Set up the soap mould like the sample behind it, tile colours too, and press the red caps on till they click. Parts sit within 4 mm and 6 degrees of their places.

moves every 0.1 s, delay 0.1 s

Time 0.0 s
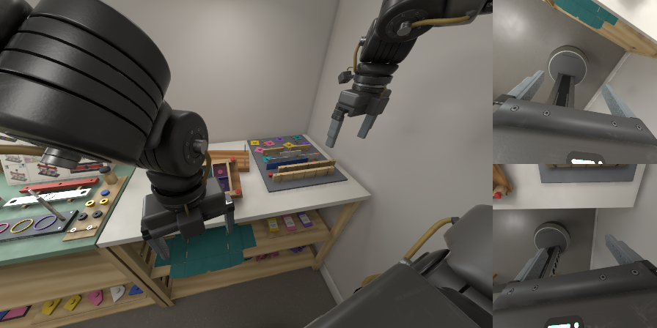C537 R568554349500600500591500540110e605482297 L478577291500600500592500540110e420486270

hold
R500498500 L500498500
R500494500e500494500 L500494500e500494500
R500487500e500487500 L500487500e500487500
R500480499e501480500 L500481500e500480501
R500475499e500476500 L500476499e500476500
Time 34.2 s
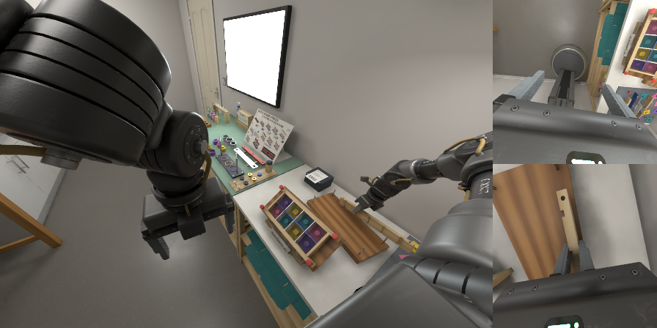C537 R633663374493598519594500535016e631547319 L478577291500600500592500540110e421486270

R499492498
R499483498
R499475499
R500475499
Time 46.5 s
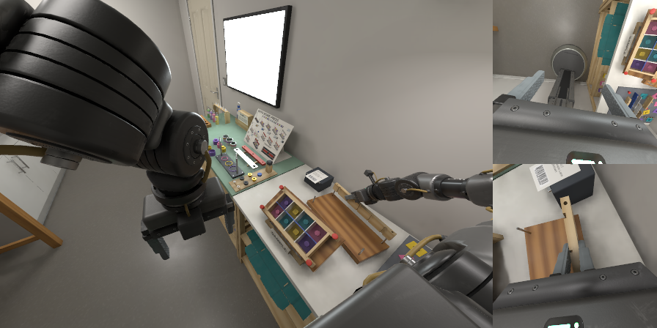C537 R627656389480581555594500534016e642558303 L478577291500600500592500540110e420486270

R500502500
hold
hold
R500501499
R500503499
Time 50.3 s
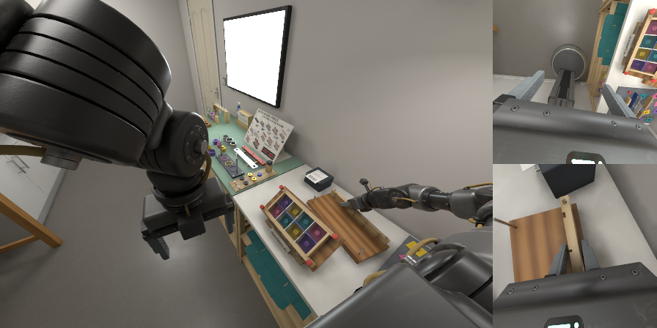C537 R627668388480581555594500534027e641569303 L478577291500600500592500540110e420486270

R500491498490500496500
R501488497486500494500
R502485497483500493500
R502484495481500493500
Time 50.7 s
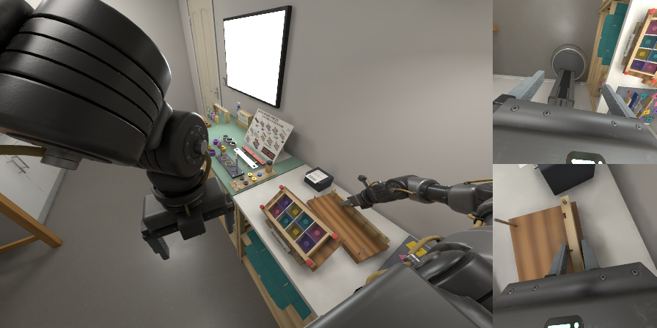C537 R628664388486590540594499534027e639569305 L478577291500600500592500540110e420486270

R501483494480500493500
R501484491480500493500
R501488486479499493500
R501492479480499493500
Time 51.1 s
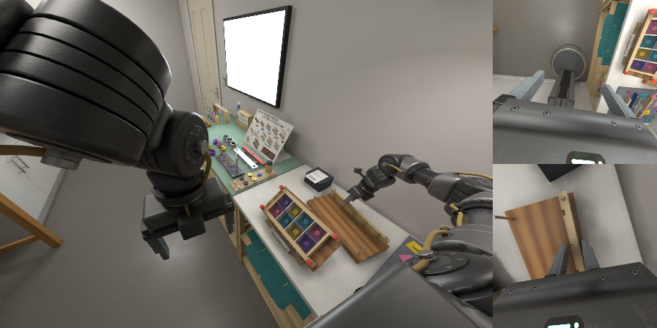C537 R629658384494599516594500534027e632575315 L478577291500600500592500540110e420486270

R502495468484499494500e494495510
R504496457490499496505e515483485
R506498446495498498500e530470466
R506499441
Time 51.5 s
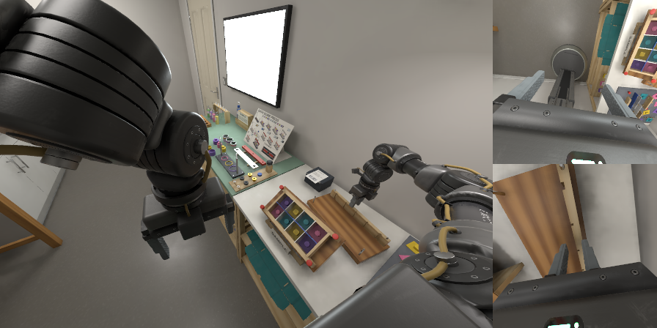C537 R630656372500600501594500535032e635570312 L478577291500600500592500540110e421486269

R505500439499497500500
R504500440500497501500
R503501440500497501500
R503501439500497501500
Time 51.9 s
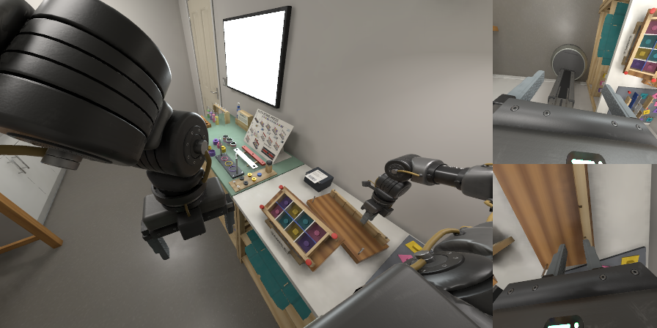C537 R632657347501600501592499539032e643549300 L478577291500600500592500540110e420486270

R504501439
R505500439500498501500e502463480
R505500440500498501500
R505500441500497501500
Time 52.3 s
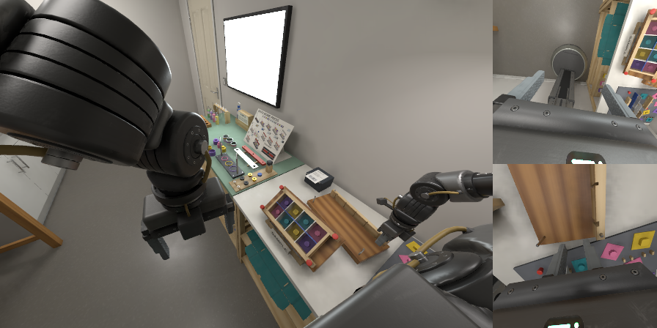C537 R633657327500600501591499541032e644534293 L478577291500600500592500540110e421486270

R505501441499497500500
R505501440499497500500
R504501441
R505501441500497501500
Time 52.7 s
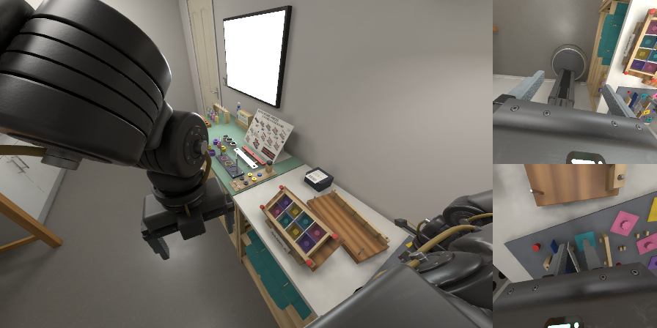C537 R635658304500600500589500545032e643527288 L478577291500600500592500540110e421486270

R505501441
R505501440500497500500
R505501440500497500500
R505501441500497500500
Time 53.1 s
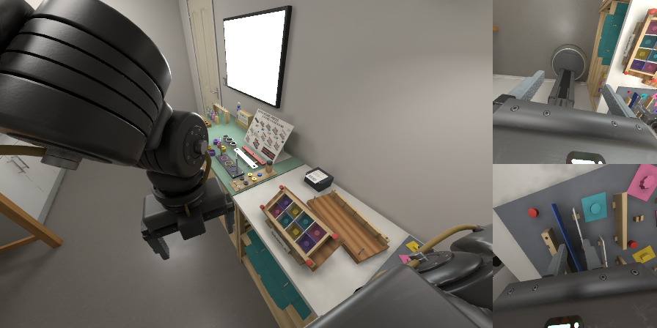C537 R637658282500600500588500548032e644526285 L478577291500600500592500540110e420486270

R505503441500498500500e507515491
R505506443500498500500e508524497
R504510452500498500500e507534507
R503513463e504543518
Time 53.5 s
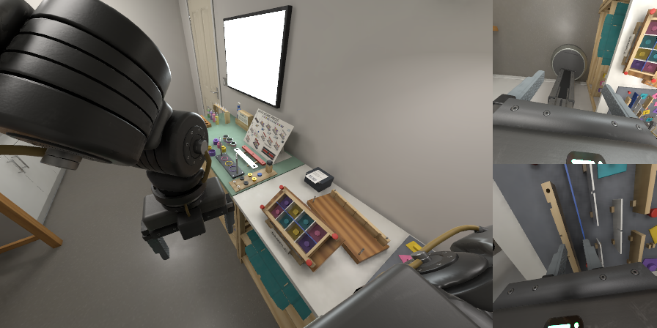C537 R639660258500600501586500551032e647534284 L478577291500600500592500540110e420486270

R502514479500499500500e502537516
R501512491e500528513
R500508499
hold
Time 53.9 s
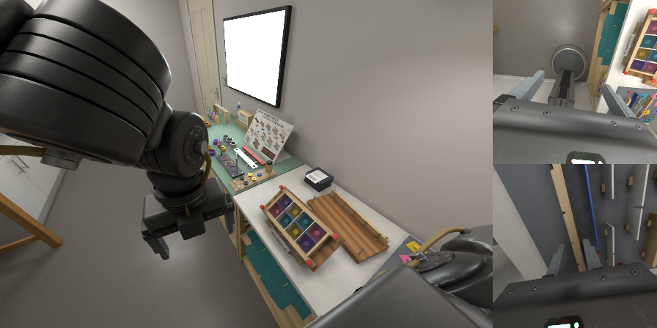C537 R640664252500600500585500552032e647546289 L478577291500600500592500540110e420486269

hold
hold
hold
R500508500
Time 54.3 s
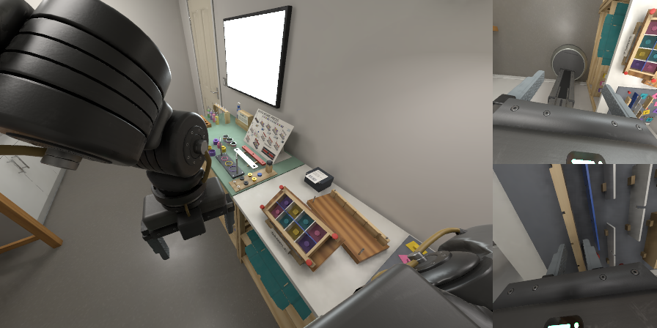C537 R640665253500600501586500552032e647546290 L478577291500600500592500540110e420486270

R500517500
R500523500e498530510 Le499500500
R500522500e498528509
R500514499e498519504
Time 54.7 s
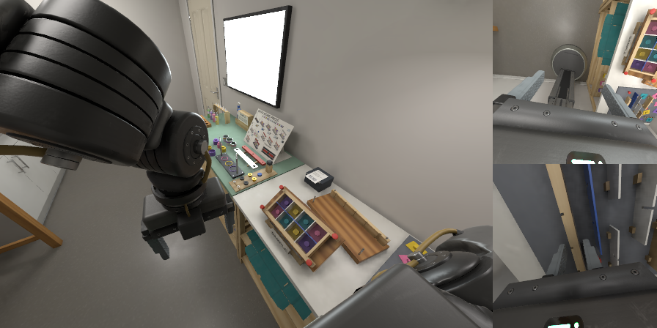C537 R640672252500600500586500552032e647556292 L478577291500600500592500540110e420486270

R499506500e500507502
Re500500500
R500499500500500500468
hold
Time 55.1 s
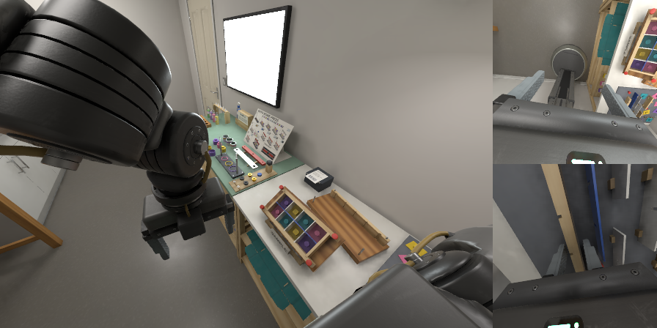C537 R639674253500600501586500552032e646557292 L478577291500600500592500540110e420486270

hold
hold
hold
hold
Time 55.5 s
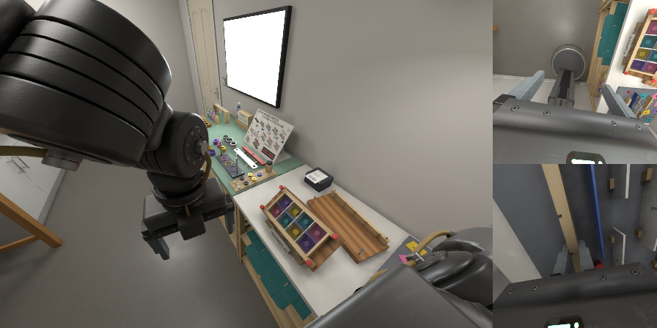C537 R640674253500600501586500552015e646557292 L478577291500600500592500540110e420486270

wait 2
R499494499
R498487500500498500500e500487501 Le500501500
R494474502500489500500e499473501
R486465506500478500500e497463504
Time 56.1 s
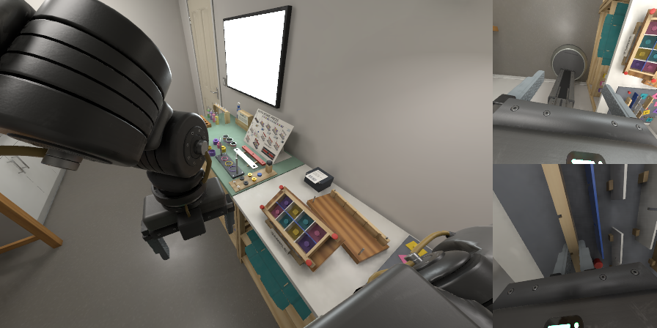C537 R638668253500600500581500559015e646553292 L478577291500600500592500540110e420486270

R471466514500470500500e495463505
R458475520500466500500e495470503
R450487525500465500500
R449494527500464500500
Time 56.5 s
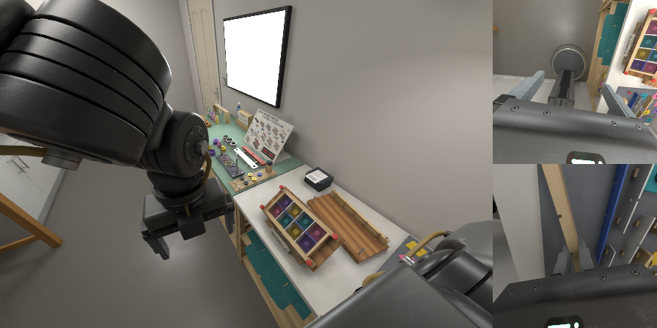C537 R626659259500600500553500585015e645541294 L478577291500600500592500540110e421486270

R451498531500464501500
R457498537500464501500
R469495546500464501500
R482492552500464500500
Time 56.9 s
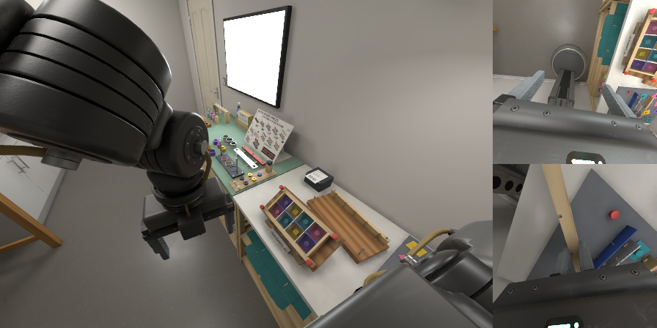C537 R608658276500600500501500600015e644538295 L478577291500600500592500540110e420486270

R500488555500464500500
R512487555500464500500
R520487554500465500500
R520488553500465500500
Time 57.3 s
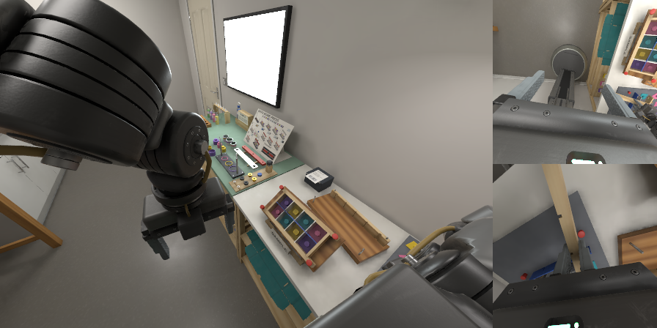C537 R612653297500600499455500589015e640527296 L478577291500600500592500540110e420486270

R516489554501465500500
R511491557501464500500
R504493558501464499500
R498496559500464499500e502519510
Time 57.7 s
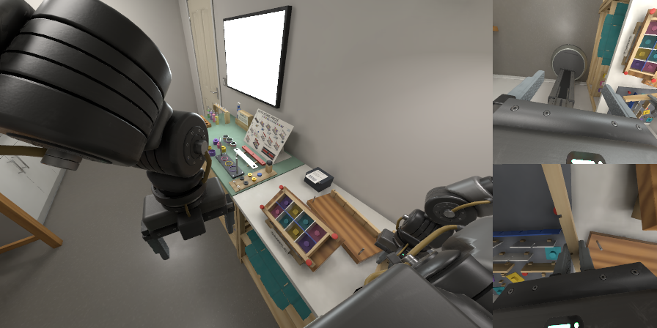C537 R616650316500600500423500563015e639525298 L478577291500600500592500540110e420486270

R491498558500465500500e504529511
R486500556500465500500
R482502554501465500500
R480502553501466500500
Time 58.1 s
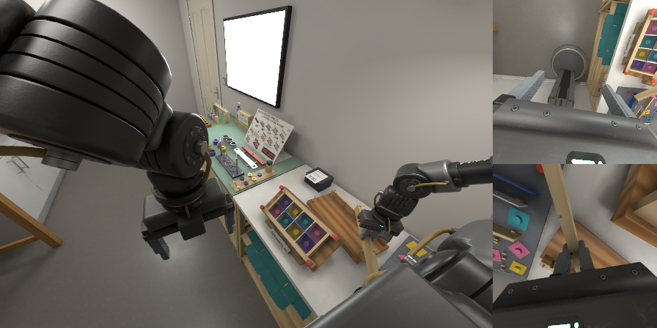C537 R611651340500600500401500515015e640539303 L478577291500600500592500540110e420486270

R483502543501472500500
R487502533501479500500e498576504
R489502526501483499500e492562507
R488502524500483499500e487540515
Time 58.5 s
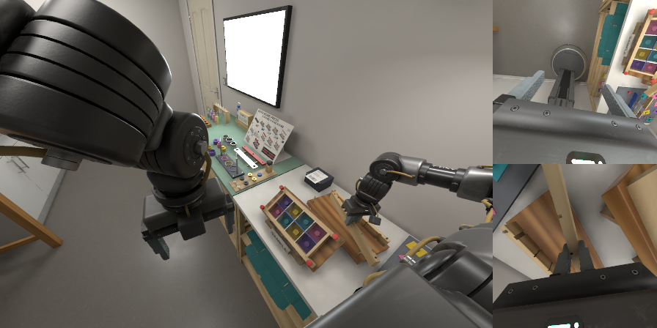C537 R606652352500600500401500487015e640566305 L478577291500600500592500540110e420486270

R488503525500482499500e484518522
R488504527500482500500e484508523
R491505521500487500500e488506516
R496505511501493500500e493502510
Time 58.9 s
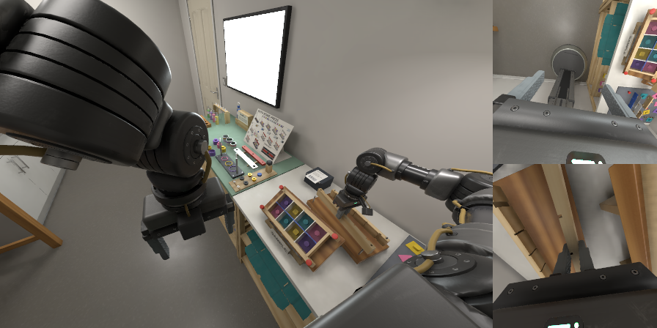C537 R602653361500600499405500468015e634571313 L478577291500600500592500540110e421486270

Re499498502
R501501499
R500499499
hold
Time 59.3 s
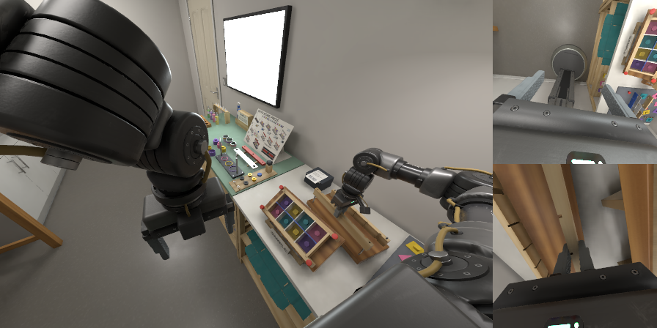C537 R602654361500600500406500466015e634571314 L478577291500600500592500540110e420486270

hold
hold
hold
R500501500
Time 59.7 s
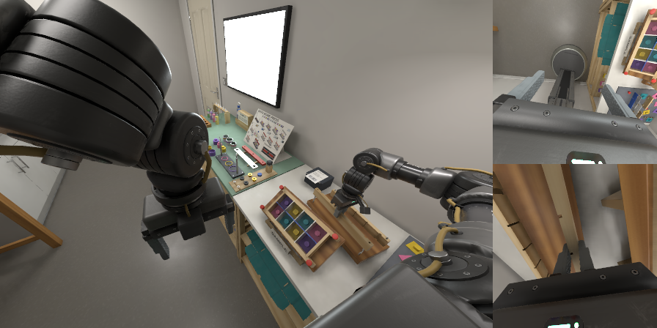C537 R602654361500600500406500466015e634571313 L478577291500600500592500540110e420486270

R499503500
R499505500
R499506500e499499502
R499506500e499498502
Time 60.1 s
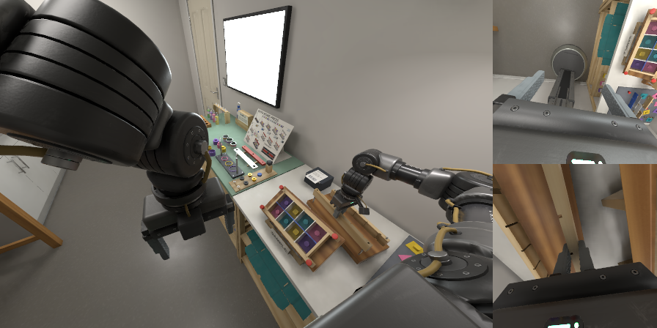C537 R602656361500600500406500466015e634571314 L478577291500600500592500540110e420486270

R500505500
R500505500
R500505500
R499505500
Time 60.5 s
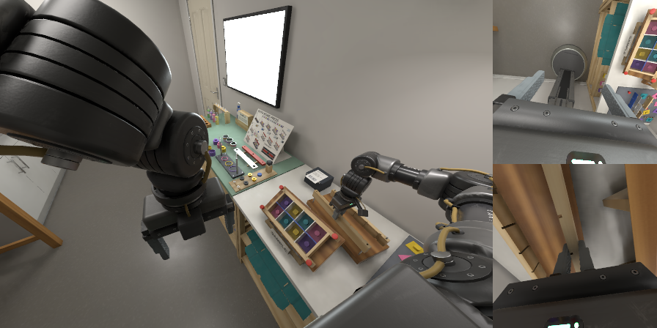C537 R602659361500600500406500466015e633572314 L478577291500600500592500540110e420486270

R499505500
R500506500
R500506500
R500506500
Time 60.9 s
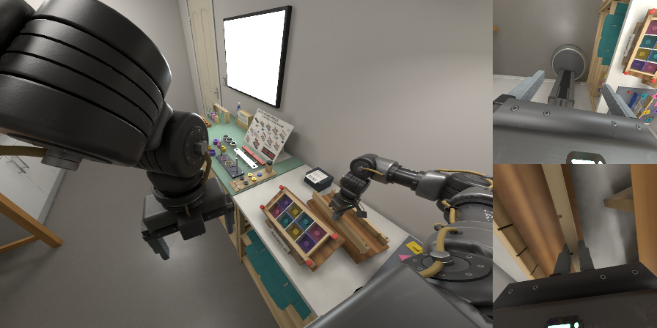C537 R602661361500600500406500466015e633573314 L478577291500600500592500540110e420486270

R499505500
R499505500
R499505500
R500506500
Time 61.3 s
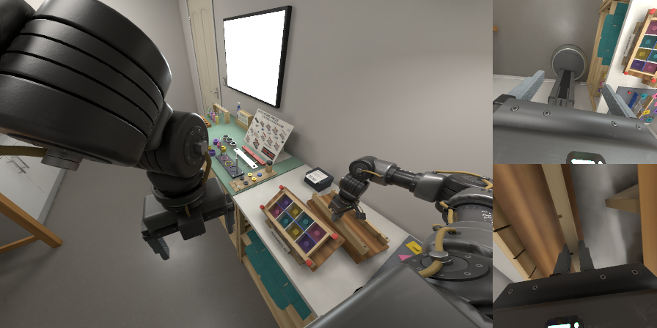C537 R602663361500600500406500466015e633574314 L478577291500600500592500540110e420486270

R500506500
R500506500
R499505500
R500505500
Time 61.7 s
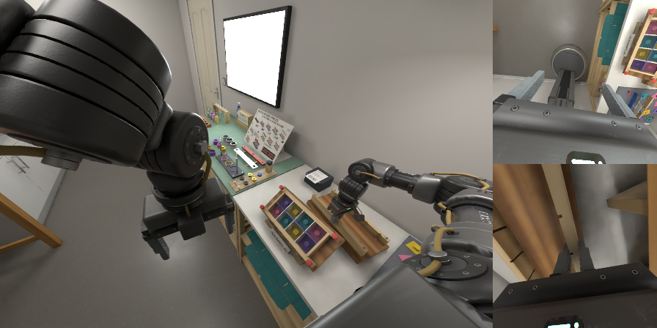C537 R602666361500600500406500466015e632575314 L478577291500600500592500540110e420486270

R500505500
R500506500
R499506500
R500505500
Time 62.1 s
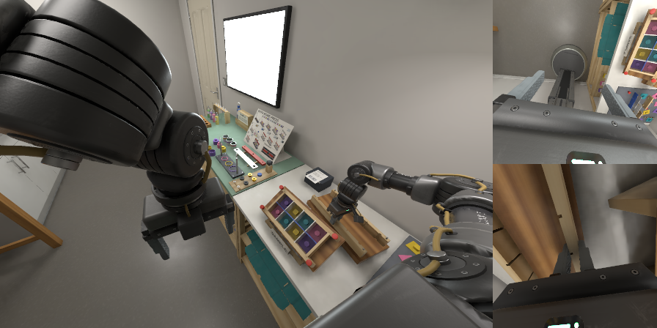C537 R602668361500600500406500466015e632576315 L478577291500600500592500540110e420486270

R500505500
R500499500
R500499500500500500500
hold
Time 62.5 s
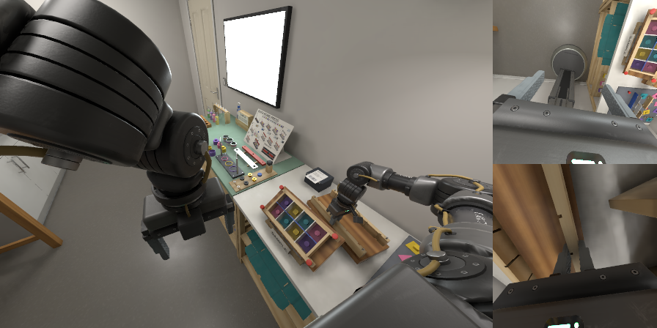C537 R602668361500600500406500466015e632576315 L478577291500600500592500540110e420486270

R500500500
hold
hold
R499499500500500500512
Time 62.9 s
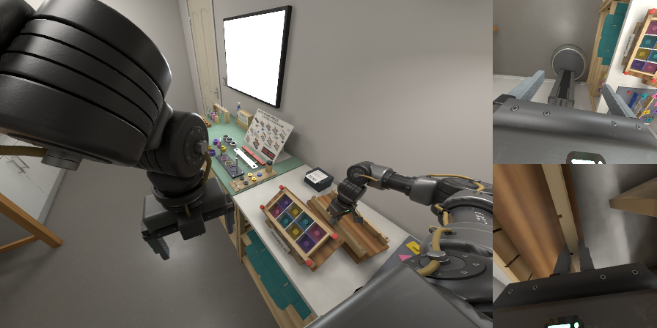C537 R602668361500600500406500466015e632576315 L478577291500600500592500540110e420486270

R500500500
hold
hold
hold
R499496500
